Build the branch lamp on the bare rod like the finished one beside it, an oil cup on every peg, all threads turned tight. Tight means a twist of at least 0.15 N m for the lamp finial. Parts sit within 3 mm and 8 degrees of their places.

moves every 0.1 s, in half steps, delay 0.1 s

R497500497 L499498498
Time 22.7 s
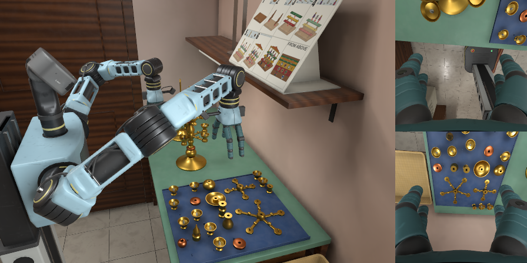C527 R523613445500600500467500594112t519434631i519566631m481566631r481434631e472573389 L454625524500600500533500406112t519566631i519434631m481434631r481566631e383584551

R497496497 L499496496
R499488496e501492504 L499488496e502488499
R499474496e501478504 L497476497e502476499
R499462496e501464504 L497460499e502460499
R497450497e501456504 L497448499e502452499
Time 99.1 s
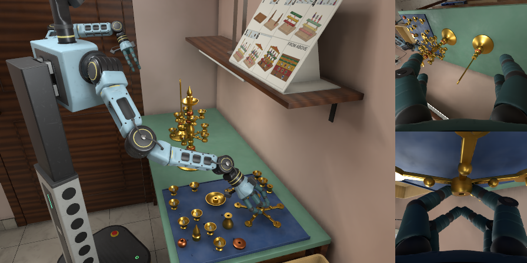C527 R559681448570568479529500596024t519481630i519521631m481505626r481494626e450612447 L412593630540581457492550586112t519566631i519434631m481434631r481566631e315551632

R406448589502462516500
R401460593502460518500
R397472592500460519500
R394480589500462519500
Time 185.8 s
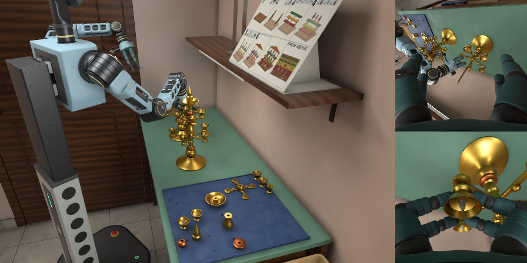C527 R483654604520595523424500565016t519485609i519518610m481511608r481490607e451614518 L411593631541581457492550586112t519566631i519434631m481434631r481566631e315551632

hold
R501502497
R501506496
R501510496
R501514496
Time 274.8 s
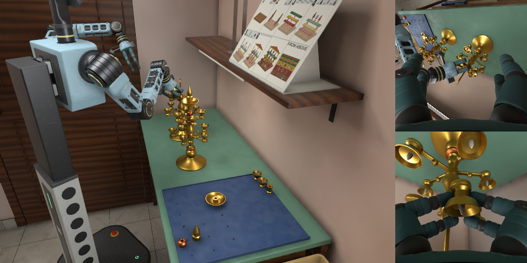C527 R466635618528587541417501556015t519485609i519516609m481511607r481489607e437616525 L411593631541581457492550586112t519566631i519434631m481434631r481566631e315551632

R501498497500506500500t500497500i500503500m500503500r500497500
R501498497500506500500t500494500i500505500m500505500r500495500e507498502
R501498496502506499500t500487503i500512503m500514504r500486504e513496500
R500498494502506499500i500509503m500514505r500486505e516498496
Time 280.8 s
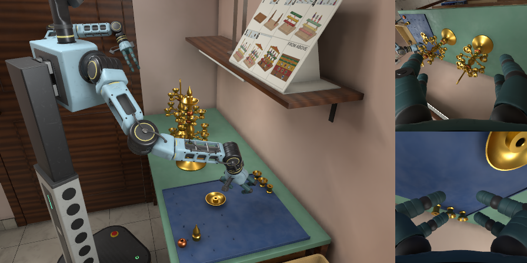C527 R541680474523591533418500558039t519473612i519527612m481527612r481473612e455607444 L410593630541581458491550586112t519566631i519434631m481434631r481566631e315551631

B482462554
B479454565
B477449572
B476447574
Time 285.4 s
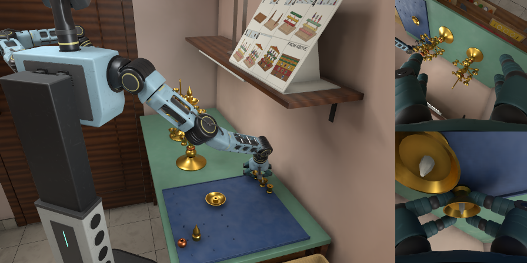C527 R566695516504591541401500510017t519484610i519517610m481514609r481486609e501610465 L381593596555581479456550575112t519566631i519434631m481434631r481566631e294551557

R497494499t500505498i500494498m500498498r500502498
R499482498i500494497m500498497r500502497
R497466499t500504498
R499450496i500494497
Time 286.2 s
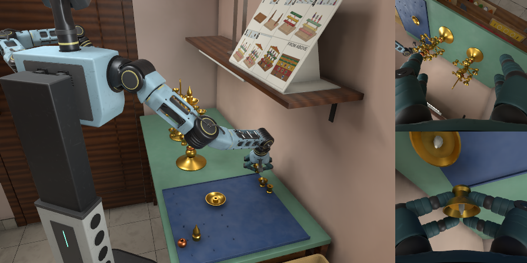C527 R566685516505591540401501510015t519485609i519516609m481510606r481490606e502609457 L381593596555581479456550575112t519566631i519434631m481434631r481566631e294551557

Ri500492496m500498499r500502499
hold
hold
hold
B504505493
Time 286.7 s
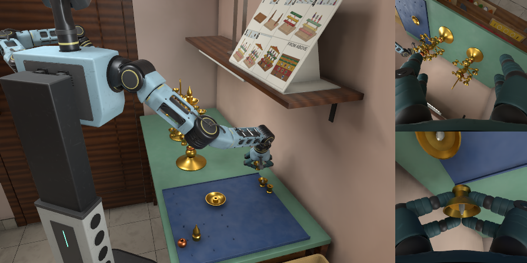C527 R566682516505591540401500510014t519486609i519516609m481508605r481492605e502608455 L381593596555581479456550575112t519566631i519434631m481434631r481566631e294551557

B511515482
B520526469
B528535458
B535542448
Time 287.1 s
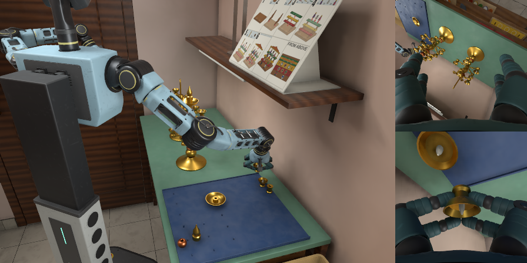C527 R565683512506591541401500515014t519486609i519516609m481508605r481492605e497608456 L384592601554581477460549577112t519566631i519434631m481434631r481566631e294551567

B540548440
B543551436
B544552434
B542550436
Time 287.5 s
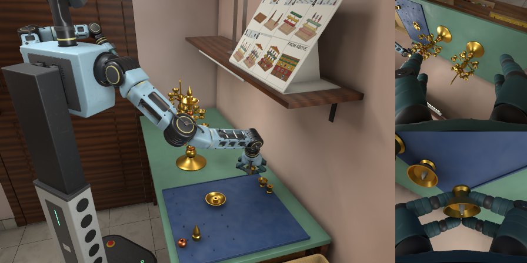C527 R557682506513591539405500530014t519486609i519516609m481508605r481492605e482608460 L392593623550581468473550582112t519566631i519434631m481434631r481566631e299551602

B539546441
R499498496 B534541448
B528534458
B520525469
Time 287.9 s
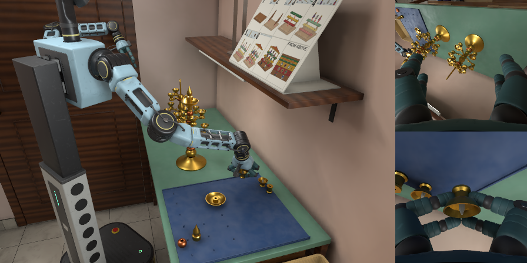C527 R548682500519591536411501546014t519486609i519516609m481508605r481492605e466608466 L406593643543581460487550586112t519566631i519434631m481434631r481566631e310551638

B511514482
hold
hold
hold
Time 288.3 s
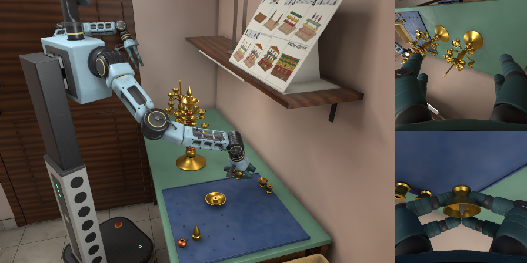C527 R545682497521591534414501552014t519486609i519516609m481508605r481492605e461608469 L412593649541581457492550586112t519566631i519434631m481434631r481566631e316551650

hold
hold
hold
hold
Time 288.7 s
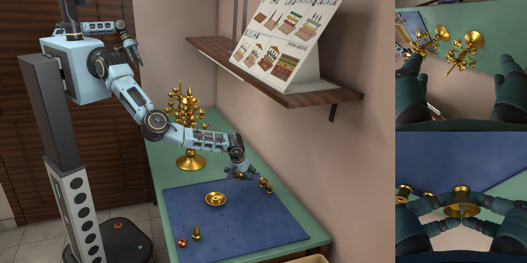C527 R545682496521591535414500551014t519486609i519516609m481508605r481492605e461608469 L412593648541581457492550586112t519566631i519434631m481434631r481566631e316551650

hold
hold
hold
hold
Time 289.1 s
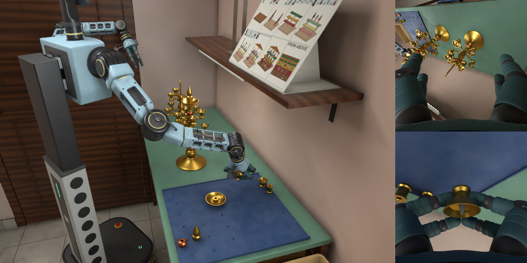C527 R545682497521591535414500551014t519486609i519516609m481508605r481492605e461608469 L412593648541581457492550586112t519566631i519434631m481434631r481566631e316551650

hold
R498494501 L498496501
R497482499e501484502 L497484499e502484499
R497464499e501466502 L497464497e502466499
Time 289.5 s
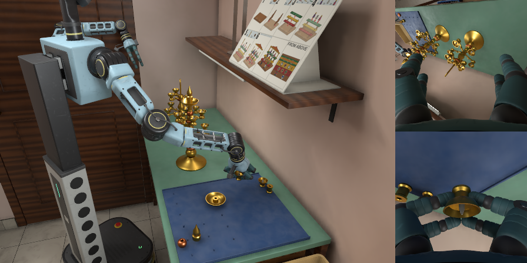C527 R545682497521591535414500551014t519486609i519516609m481508605r481492605e461608469 L412593648541581457492550586112t519566631i519434631m481434631r481566631e316551650

R497446499e500450500 L495446498e502450499
R497436499e499444496 L496436499e502444499
R497436499e501444496 L496438499e503446501
R497442499e499446498 L498444501e503448501
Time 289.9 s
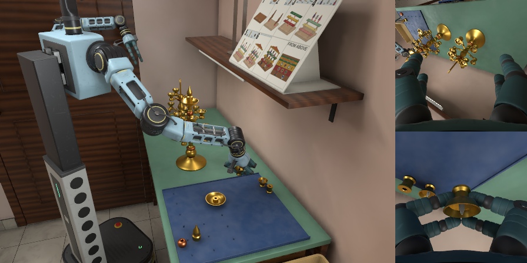C527 R545675497521591535414500552014t519486609i519516609m481508605r481492605e461601468 L412585648541581457492550586112t519566631i519434631m481434631r481566631e316544650

R498454501e502450506 L497456499e503450501
R498470501e503462509 L498472501e503460501
hold
hold
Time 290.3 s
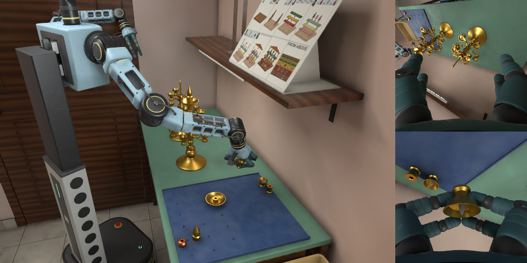C527 R545666497521591535414500552014t519486609i519516609m481508605r481492605e461592468 L412577648541581457492550586112t519566631i519434631m481434631r481566631e316536650

hold
hold
hold
R487480500
R473462503502498499500
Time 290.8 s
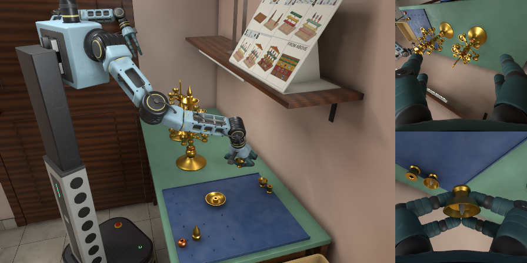C527 R545666497521591535414500551014t519486609i519516609m481508605r481492605e461592469 L412577648541581457492550586112t519566631i519434631m481434631r481566631e316535650

R443450508502494499500
R415450511504492499500 L495498498
R386460515502488499500
R371470519502488499500
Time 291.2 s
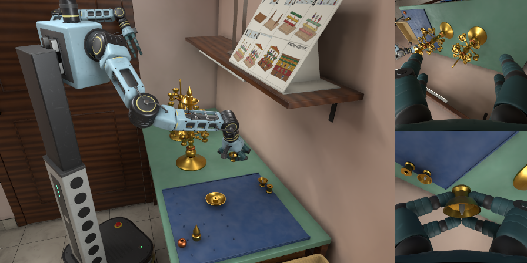C527 R536658498521591536413501549014t519486609i519516609m481508605r481492605e454590460 L412577648541581457492550586112t519566631i519434631m481434631r481566631e316535650

R365480521500488500500
R363486521499488503500
R363490521495488504500e409492467
R363494519492488507500e416488473
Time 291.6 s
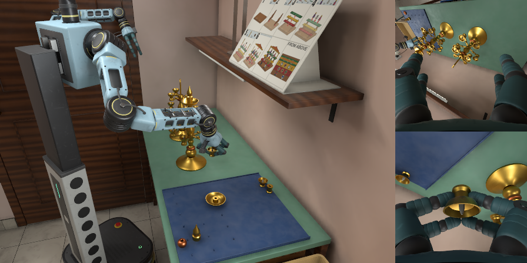C527 R513655502519591537410501543014t519486609i519516609m481508605r481492605e437589450 L412577648541581457492550586112t519566631i519434631m481434631r481566631e316535650

R363496519486488509500e424486478
R361498522483488511500e438480480
R363498526476490511500e452480483
R365498531474490511500e466484489
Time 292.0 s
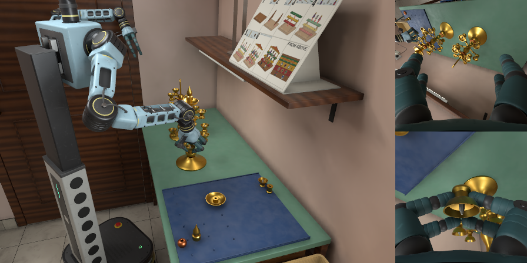C527 R490654506513595530407501537014t519486609i519516609m481508605r481492605e424586446 L412577648541581457492550586112t519566631i519434631m481434631r481566631e316535650

R367498539471490513500e486494497
R371498548469488513500e506510506
R379496565470486511500e531530521
R390494580474484509500e548550538
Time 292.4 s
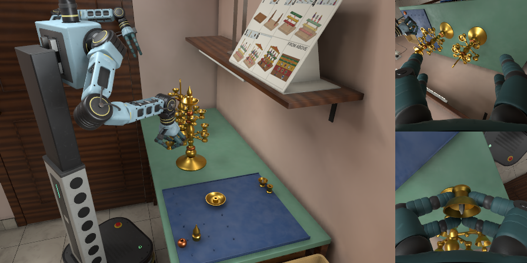C527 R467654513505599513405501531014t519486609i519516609m481508605r481492605e419585445 L412577648541581457492550586112t519566631i519434631m481434631r481566631e316535650

R407490597479482507500e558570560
R425486610485482505500e556582584
R444484622492480503500e549586601
R457482628501480502500e539582614
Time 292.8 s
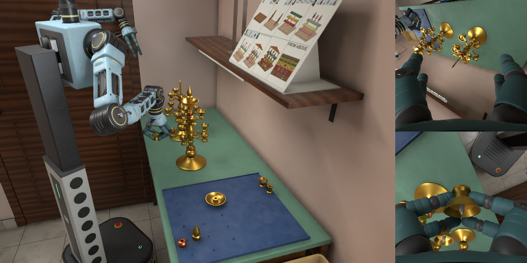C527 R452653529501600501402501522014t519486609i519516609m481508605r481492605e427595453 L412577648541581457492550586112t519566631i519434631m481434631r481566631e316535650

R469480632504480501500e532574620
R478478633509480501500e527562624
R491474635513480500500e527550624
R501470633515482501500e526536620
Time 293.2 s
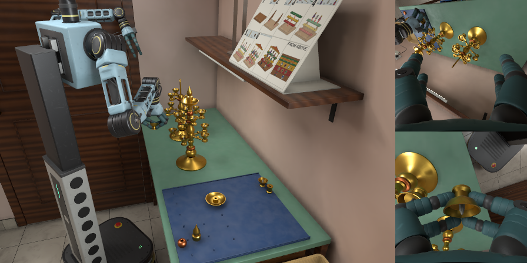C527 R447650552501600503401501511014t519486609i519516609m481508605r481492605e434608473 L412577648541581457492550586112t519566631i519434631m481434631r481566631e316535650

R519464629517484500500e530524614
R533456622519486500500e532512607
R554450610521488499500e538500595
R571444598522490501500e542492583
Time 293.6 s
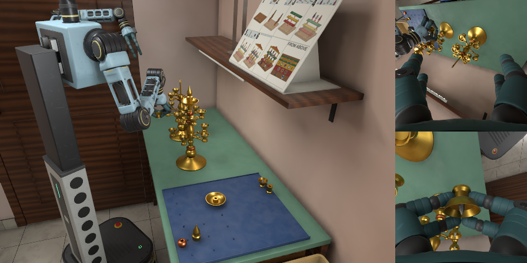C527 R451644574500599512400500502014t519486609i519516609m481508605r481492605e439613493 L412577648541581457492550586112t519566631i519434631m481434631r481566631e316535650

R586442586523490500500e547484572
R596442578523492500500e548480563
R600446577525490499500e549476561
R599450581526490501500
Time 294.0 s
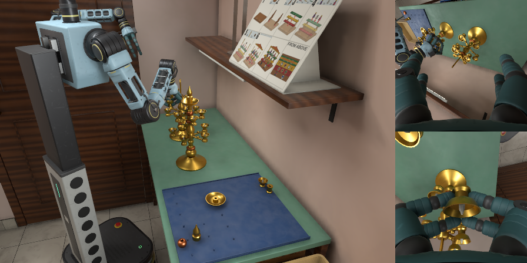C527 R465634589499597524400500496014t519486609i519516609m481508605r481492605e446611506 L412577648541581457492550586112t519566631i519434631m481434631r481566631e316535650

R590460587526488501500
R577472591524488502500
R551490588519490500500
R526504578515494499500
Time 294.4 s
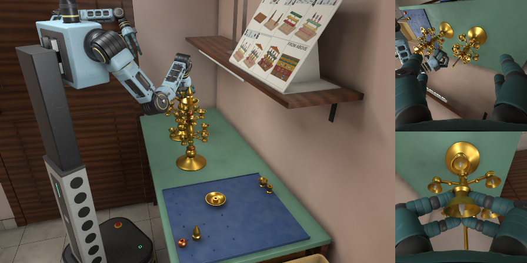C527 R480628604495593537401499489014t519486609i519516609m481508605r481492605e454606516 L412577648541581457492550586112t519566631i519434631m481434631r481566631e316535650

R507516555
R499520532
R496516512504500499500
R497508503
